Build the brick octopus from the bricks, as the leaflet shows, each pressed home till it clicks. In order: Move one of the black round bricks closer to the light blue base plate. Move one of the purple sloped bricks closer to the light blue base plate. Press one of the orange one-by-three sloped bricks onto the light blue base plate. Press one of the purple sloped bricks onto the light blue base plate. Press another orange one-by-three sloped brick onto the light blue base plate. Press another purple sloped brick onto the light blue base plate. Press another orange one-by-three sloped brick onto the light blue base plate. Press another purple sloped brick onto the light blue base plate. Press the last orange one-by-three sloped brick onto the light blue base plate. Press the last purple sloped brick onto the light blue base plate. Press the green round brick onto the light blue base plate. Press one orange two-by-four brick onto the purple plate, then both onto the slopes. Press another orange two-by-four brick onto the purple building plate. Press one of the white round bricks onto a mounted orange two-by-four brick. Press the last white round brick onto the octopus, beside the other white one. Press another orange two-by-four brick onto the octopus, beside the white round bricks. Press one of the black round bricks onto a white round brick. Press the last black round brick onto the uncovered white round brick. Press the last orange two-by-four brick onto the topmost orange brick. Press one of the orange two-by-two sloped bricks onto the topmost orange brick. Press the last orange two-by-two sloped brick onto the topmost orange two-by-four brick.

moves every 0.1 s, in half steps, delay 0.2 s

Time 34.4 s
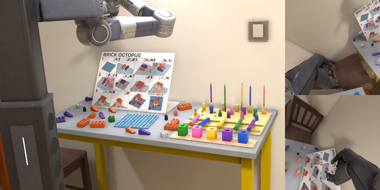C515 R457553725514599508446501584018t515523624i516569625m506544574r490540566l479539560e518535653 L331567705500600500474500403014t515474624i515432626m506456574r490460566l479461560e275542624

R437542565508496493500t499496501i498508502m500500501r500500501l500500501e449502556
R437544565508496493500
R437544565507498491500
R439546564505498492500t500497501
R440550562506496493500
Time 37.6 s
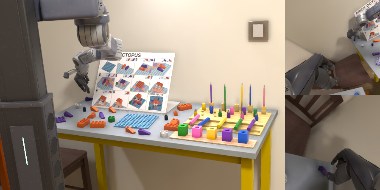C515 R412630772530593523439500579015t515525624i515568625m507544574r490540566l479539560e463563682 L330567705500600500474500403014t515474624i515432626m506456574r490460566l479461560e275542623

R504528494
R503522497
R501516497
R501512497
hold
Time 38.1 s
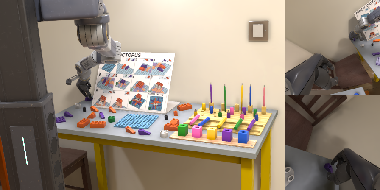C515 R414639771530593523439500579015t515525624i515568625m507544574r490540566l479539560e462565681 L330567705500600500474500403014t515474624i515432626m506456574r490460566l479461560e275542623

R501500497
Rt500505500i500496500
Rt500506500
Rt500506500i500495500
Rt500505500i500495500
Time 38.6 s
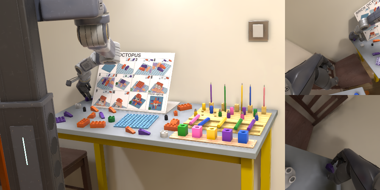C515 R414641771530593523439500579014t515526624i515567625m507544574r490540566l479539560e460566681 L330567705500600500474500403014t515474624i515432626m506456574r490460566l479461560e275542623

Rt500504500i501495500
Rt500505500i501495500
Rt500502499i500497499
Rt501506498i501494498m500500498r500500498l500500499
Rt501511496i502490496m500500497r500500497l500500497
Rt501512496i502490496m500500497l501500497
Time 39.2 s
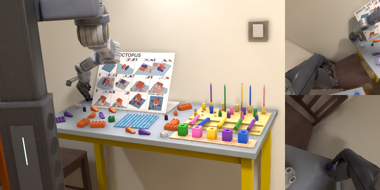C515 R414640771530593523439500579004t515533625i516561626m507544574r490540566l479539560e460566681 L330567705500600500474500403014t515474624i515432626m506456574r490460566l479461560e275542623

Ri501489496m500500497r500500497
Ri501489497m500500497r500500497l501501498
Rm500500497l500500498
Rm500500497r500500497l500500498
Rm500500497l500500498
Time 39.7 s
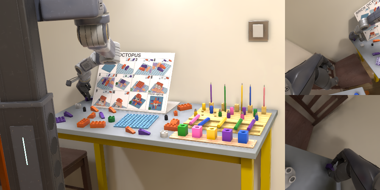C515 R414641771530593523439500579002t515534624i516560625m507544570r490540562l479540556e460566681 L330567705500600500474500403014t515474624i515432626m506456574r490460566l479461560e275542623

R501496497m500500497r500500497l500501498
R501490497
R501484497m500500497r499501498l500501498
R503476497
R503470497
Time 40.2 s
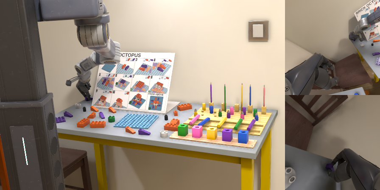C515 R414640771530593523439500579003t515534624i516560625m507544566r491540558l479540553e461566681 L330567705500600500474500403014t515474624i515432626m506456574r490460566l479461560e275542623

R501466497m500501499r500502499l500501499
R500464496
R501458487
R502456471500502500500
R502464444500504500500e549488494
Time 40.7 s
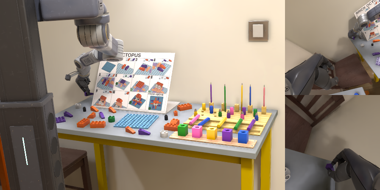C515 R414633771530593523439500579003t515534624i516560625m507545563r490542556l478542551e465563681 L330567705500600500474500403014t515474624i515432626m506456574r490460566l479461560e275542623

R501474420500504500500e557494487
R500484406500504500500e555506481
R500494399500506500500e545516478
R500500399498506501500e537520475
R500502399497506499500e529522476
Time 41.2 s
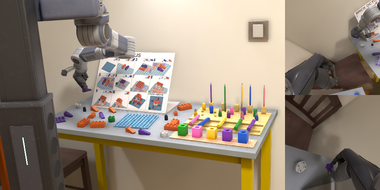C515 R414623755530593523441499581003t515534624i516560625m507545563r490543556l478542551e479562679 L330567705500600500474500403014t515474624i515432626m506456574r490460566l479461560e275542623

R500506399497506499500e523524476
R498508400500506500500e519524478
R500512399500506500500e513526478
R501516403497506499500e508528477
R499524421497504499500e503528480
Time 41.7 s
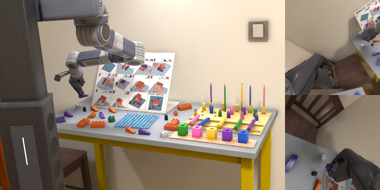C515 R414624727531593521446499584003t515534624i516560625m507545563r490543556l478542551e488568671 L330567705500600500474500403014t515474624i515432626m506456574r490460566l479461560e275542623

R498532441e498526484
R501534463499502498500e498520488
R502528484
R502516495
R501504497
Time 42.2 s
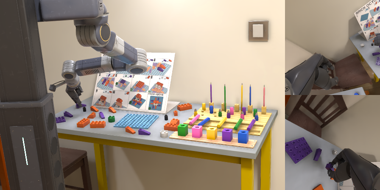C515 R414630709532593520448500586003t515534624i516560625m507545563r490543556l478542551e489575666 L330567705500600500474500403014t515474624i515432626m506456574r490460566l479461560e275542623

hold
hold
R499510498
R499520498
R501522497501500502500
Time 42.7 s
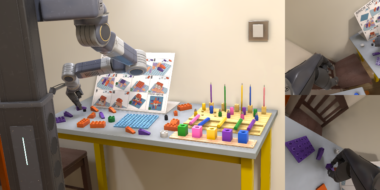C515 R414633708533593519449500586003t515534624i516560625m507545563r490543556l478542551e489576666 L330567705500600500474500403014t515474624i515432626m506456574r490460566l479461560e275542623

R504522499
R502518499
R501514497
R501510497
R502506499t501508498i501491497
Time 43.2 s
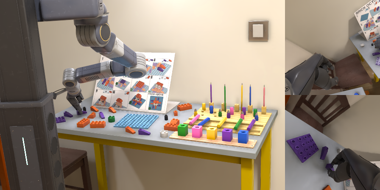C515 R413639708532593519449500586003t515534624i516560625m507545563r490543556l478542551e488578664 L330567705500600500474500403014t515474624i515432626m506456574r490460566l479461560e275542623

Rt500503499i500497499
Rt500499500i500501500
Rt500498500i500502500
Rt500497500i500503500
Rt500496500i499504500
Rt500495500i499505500m500498503r500500503l501498502
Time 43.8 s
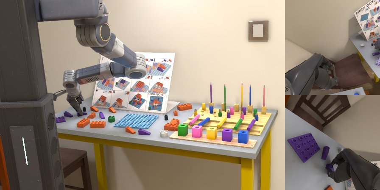C515 R414641708532593519449500586006t515532624i515562626m507545563r490543556l478542551e488579663 L330567705500600500474500403014t515474624i515432626m506456574r490460566l479461560e275542623

Rt500496500i500504500m500499504r500499504l500499502
Rm499499507r500498507l501498506
Rl500499504
Rt500499500m500500503r500500503
Rm500500502r500500502l500500502
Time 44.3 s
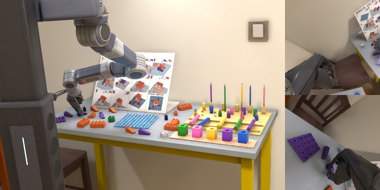C515 R414641708532593519449500586014t515527624i515568626m507544567r490541561l478540554e488579663 L330567705500600500474500403014t515474624i515432626m506456574r490460566l479461560e275542623

Rm500500502r500500502
Rm500500502
Rm500500502r500500501l500500502
R501498497m500500502
R501492497m500500502
R501484497
R502474499
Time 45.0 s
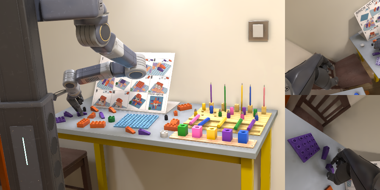C515 R413640708532593519449500586014t515526624i515568626m506543573r490541566l478539560e488579663 L330567705500600500474500403014t515474624i515432626m506456574r490460566l479461560e275542623

R502468499e502484512
R501466497
R501468497
R501480497
hold
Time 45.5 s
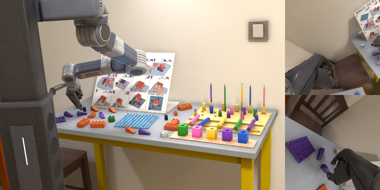C515 R413633708532593519449500586014t515526624i515568626m506543574r490541566l478539560e489576665 L330567705500600500474500403014t515474624i515432626m506456574r490460566l479461560e275542623

R501498497
hold
B500499499
B497491490
B491477476
B485463462
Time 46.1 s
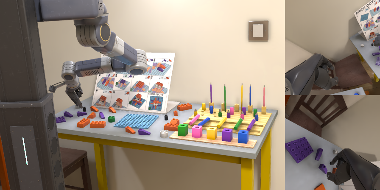C515 R413631708532593519449500586014t515526624i515568626m506543574r490541566l478539560e489575666 L331567705500600500474500403014t515474624i515432626m506456574r490460566l479461560e276542624

B482456454
B483458455
B487467464
B493481480
hold
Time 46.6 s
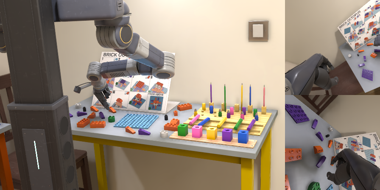C515 R452631693534593515463499593014t515526624i515568626m506543574r490541566l478539560e516575642 L370566703499600500459500409014t516474624i515432626m506456574r490460566l479461560e298541631

Lt499500500
hold
hold
hold
hold
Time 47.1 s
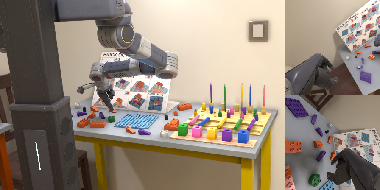C515 R453631692535593513464500593014t515526624i515568626m506543574r490541566l478539560e521575637 L371568704501600500458500409015t515474624i515432626m506456574r490460566l479461560e304542632

hold
hold
hold
hold
R499484503501504502500t500499500
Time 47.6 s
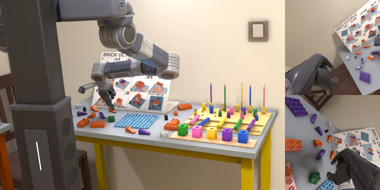C515 R454631691535593514465500593014t515526624i515568626m506543574r490541566l478539560e521575637 L372567703500600500458500409015t515474624i515432626m506456574r490460566l479461560e304542632

R493470509500510504500
R485472521498520505500
R479480529498526507500
R476486533499530509500
R475490535498534511500
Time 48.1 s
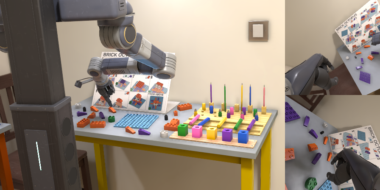C515 R452627694534594510472500596015t515525624i515568626m506543574r490541566l478539560e518576640 L372567703500600500458500409015t515474624i515432626m506456574r490460566l479461560e304542632

R474494534498534511500e451502528
R478496532502534510500e453498527
R478496532502534512500e453498523
R478496532502534512500e452498521
R479496529504534509500e452496521
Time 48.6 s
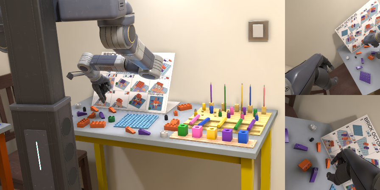C515 R444625704524597498507500600015t515525624i515568626m506543574r490541566l478539560e504577647 L372567703500600500458500409015t515474624i515432626m506456574r490460566l479461560e304542632

R479496529504534509500e452494519
R477496530504534511500e453492516
R477496530504534511500
R477496530506534510500
R478496532508532510500
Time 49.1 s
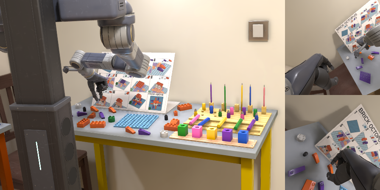C515 R438624712514599494536500593015t515525624i515568626m506543574r490541566l478539560e491576652 L372567703500600500458500409015t515474624i515432626m506456574r490460566l479461560e304542632

R476498533507532508500
R476502531507532508500
R478506526507528508500
R485512521505524507500
R491518514504516505500
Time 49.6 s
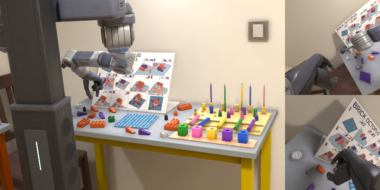C515 R431624722504600497564500577015t515525624i515568626m506543574r490541566l478539560e475572656 L372567703500600500458500409015t515474624i515432626m506456574r490460566l479461560e304542632

R494522507503508503500
R498514501
hold
hold
hold
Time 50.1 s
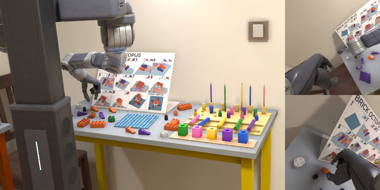C515 R427629726500600500573500568015t515525624i515568626m506543574r490541566l478539560e467570656 L372567703500600500458500409015t515474624i515432626m506456574r490460566l479461560e304542632

R503512497500498500500
R502526495500496500500
R502532495
R503530497502498499500
R501526497
R501524497
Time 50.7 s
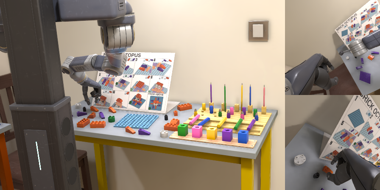C515 R428634725500600500572500569015t515525624i515568626m506543574r490541566l478539560e467572654 L372567703500600500458500409015t515474624i515432626m506456574r490460566l479461560e304542632

R501516497
R501510497
R501504497
hold
hold
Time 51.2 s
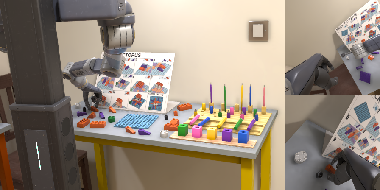C515 R428640726500600500572500570015t515525624i515568626m506543574r490541566l478539560e465574653 L372567703500600500458500409015t515474624i515432626m506456574r490460566l479461560e304542632

Rt501504500i500495500
hold
Rt500504500i500494500
Rt500504500i500494500
Ri501494500
Rt500503500i501494500
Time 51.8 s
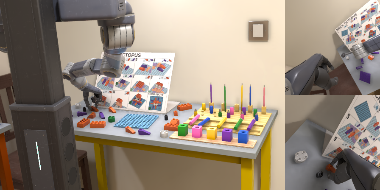C515 R428640726500600500572500570010t515529624i515564626m506543574r490541566l478539560e465574653 L372567703500600500458500409015t515474624i515432626m506456574r490460566l479461560e304542632

Rt500499500i500498499
Rt500504499i500494498m500500499l501500499
Rt501510497i501491496m500500497r500500497l501500497
Rt501513496i502490496
Rm500500497r500500497l501500497
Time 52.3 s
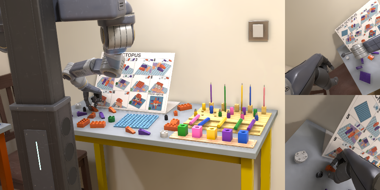C515 R428640726500600500572500570006t515530624i516558626m506543574r490541566l478539560e465574653 L372567703500600500458500409015t515474624i515432626m506456574r490460566l479461560e304542632

Ri502490497m500500497r500500497l501500498
Rm500500497l500500498
Rt501510497m500500497r500500497l500500498
hold
Ri501488496m500500497r500501497l500501498
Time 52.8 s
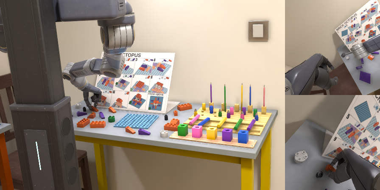C515 R428640726500600500572500570003t515532624i516558625m507543569r490540561l479540555e465574653 L372567703500600500458500409015t515474624i515432626m506456574r490460566l479461560e304542632

R503492497
R503484497m500500497l500501498
R501476497t502511497i502489496r499501498
R499470498e506486510
R501466497m500501498l500501499
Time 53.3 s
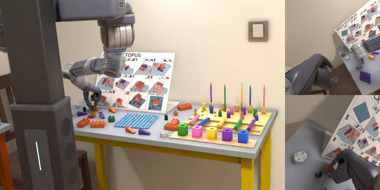C515 R428639725500600500572500570003t515532624i516558625m507544565r490541558l479541552e466574653 L372567703500600500458500409015t515474624i515432626m506456574r490460566l479461560e304542632

R503464497500498500500
R508460493498494501500
R516458487500486500500
R528468478500476500500
R536478471500468500500
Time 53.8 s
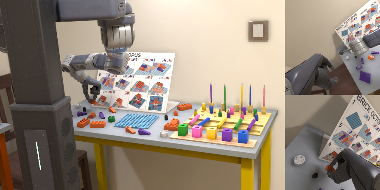C515 R428629725500600500570500571004t515532624i516557625m507545563r490542556l478542551e470572655 L372567703500600500458500409015t515474624i515432626m506456574r490460566l479461560e304542632

R537486468500464500500
R536492467500464500500
R536496467500464500500e575516471
R537498468500462500500e574512469
R538500470498462501500
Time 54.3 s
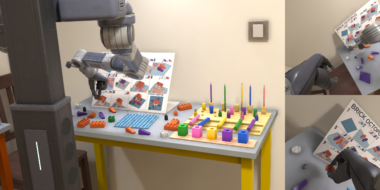C515 R437624718500600500547500589004t515532624i516557625m507545562r490542556l478542551e491578651 L372567703500600500458500409015t515474624i515432626m506456574r490460566l479461560e304542632

R538500470498464501500
R536498471500464500500
R534500472500464500500
R534500472500464500500e556498457
R534500472500462500500e555492459
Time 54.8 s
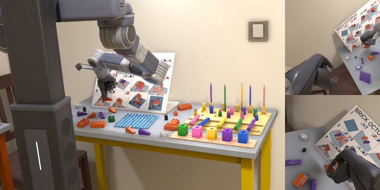C515 R447624710500600500512500599004t515532624i516557625m507545562r490542556l478542551e510581640 L372567703500600500458500409015t515474624i515432626m506456574r490460566l479461560e304542632

R534500472500462500500e552492458
R534500472500464500500e549490460
R534498472500464500500
R534500472498462501500
R534500472498462501500
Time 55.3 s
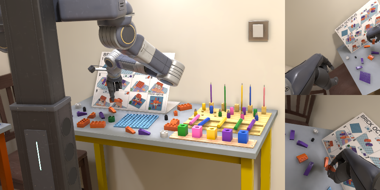C515 R456624703500600501477499597004t515532624i516557625m507545562r490542556l478542551e525580629 L372567703500600500458500409015t515474624i515432626m506456574r490460566l479461560e304542632

R535500474500464500500
R535500474500464500500
R536500471500462500500
R536500471500462500500
R535502469500462500500e527472475
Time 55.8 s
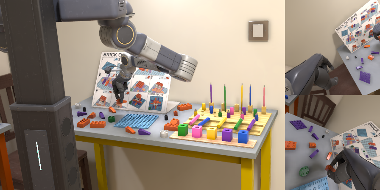C515 R466624696500600500445500583004t515532624i516557625m507545562r490542556l478542551e536574619 L372567703500600500458500409015t515474624i515432626m506456574r490460566l479461560e304542632

R537502468500462500500
R537504468498462501500
R537508468498462501500
R538512470500464500500
R532518472500468500500
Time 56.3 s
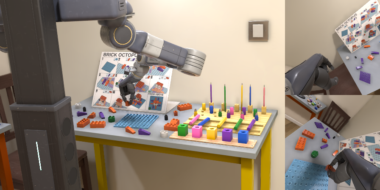C515 R476625688500600500419500558004t515532624i516557625m507545562r490542556l478542551e542568611 L372567703500600500458500409015t515474624i515432626m506456574r490460566l479461560e304542632

R526522477500474500500
R518526485500482500500
R509526490500490500500
R502516495
hold
